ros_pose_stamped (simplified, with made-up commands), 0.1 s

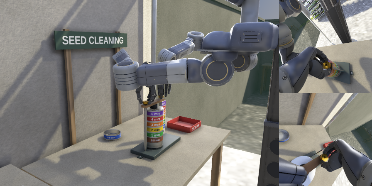R 453 -87 277, 0 0 -100, 55 -83 0, 22, tips 16 28 124, 21 66 125, 4 65 125, -13 61 122, -28 64 109. L 452 63 277, 0 0 -100, 83 55 0, 26, tips 15 -24 124, 21 -64 125, 4 -65 126, -12 -59 122, -28 -60 109. Base. Camera -150 999 561, 55 -81 -21, -83 -56 0
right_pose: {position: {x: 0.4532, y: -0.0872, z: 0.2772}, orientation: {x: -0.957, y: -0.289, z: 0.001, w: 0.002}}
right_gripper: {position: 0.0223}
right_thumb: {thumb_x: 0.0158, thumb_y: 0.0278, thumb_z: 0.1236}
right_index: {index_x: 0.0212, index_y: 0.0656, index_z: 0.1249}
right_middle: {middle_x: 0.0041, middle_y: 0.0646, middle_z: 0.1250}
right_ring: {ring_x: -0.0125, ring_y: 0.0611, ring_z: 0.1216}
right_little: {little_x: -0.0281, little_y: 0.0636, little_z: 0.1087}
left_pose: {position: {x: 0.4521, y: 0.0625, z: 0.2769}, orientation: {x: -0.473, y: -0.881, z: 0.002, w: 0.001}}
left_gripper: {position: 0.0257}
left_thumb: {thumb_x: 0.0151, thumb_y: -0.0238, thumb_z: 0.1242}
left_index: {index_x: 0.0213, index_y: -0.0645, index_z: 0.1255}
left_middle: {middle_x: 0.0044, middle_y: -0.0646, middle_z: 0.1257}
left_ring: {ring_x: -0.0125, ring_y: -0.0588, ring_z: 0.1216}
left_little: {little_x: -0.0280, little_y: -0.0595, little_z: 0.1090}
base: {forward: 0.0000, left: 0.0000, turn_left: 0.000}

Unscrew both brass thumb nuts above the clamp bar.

right_pose: {position: {x: 0.4527, y: -0.0870, z: 0.2774}, orientation: {x: -0.868, y: -0.496, z: 0.002, w: 0.001}}
right_gripper: {position: 0.0067}
right_thumb: {thumb_x: 0.0164, thumb_y: 0.0426, thumb_z: 0.1195}
right_index: {index_x: 0.0205, index_y: 0.0579, index_z: 0.1231}
right_middle: {middle_x: 0.0041, middle_y: 0.0602, middle_z: 0.1232}
right_ring: {ring_x: -0.0125, ring_y: 0.0613, ring_z: 0.1216}
right_little: {little_x: -0.0275, little_y: 0.0630, little_z: 0.1087}
left_pose: {position: {x: 0.4512, y: 0.0630, z: 0.2771}, orientation: {x: -0.264, y: -0.964, z: -0.001, w: 0.001}}
left_gripper: {position: 0.0227}
left_thumb: {thumb_x: 0.0150, thumb_y: -0.0269, thumb_z: 0.1237}
left_index: {index_x: 0.0212, index_y: -0.0615, index_z: 0.1252}
left_middle: {middle_x: 0.0045, middle_y: -0.0631, middle_z: 0.1251}
left_ring: {ring_x: -0.0125, ring_y: -0.0568, ring_z: 0.1216}
left_little: {little_x: -0.0275, little_y: -0.0575, little_z: 0.1090}
